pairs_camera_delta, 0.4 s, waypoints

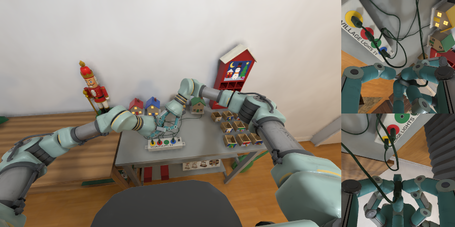R -45 66 595, -57 81 14, 25 34 -91, 17, tips 0 -16 133, 15 8 133, -15 8 133. L -51 81 603, 54 26 80, -22 -87 43, 12, tips 0 14 132, 12 -6 133, -13 -7 132. Base. Camera 639, 0 -72 -69

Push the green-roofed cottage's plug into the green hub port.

R: position x=+0 y=+0 z=+0 grip=-17 thumb thumb_x=+0 thumb_y=+8 thumb_z=-4 index index_x=-12 index_y=-6 index_z=-6 middle middle_x=+11 middle_y=-6 middle_z=-6 | L: position x=+0 y=+0 z=+0 grip=-12 thumb thumb_x=+0 thumb_y=-4 thumb_z=-3 index index_x=-1 index_y=+1 index_z=+0 middle middle_x=+3 middle_y=+3 middle_z=-2 | base forward=+0 left=+0 turn_left=+0.0
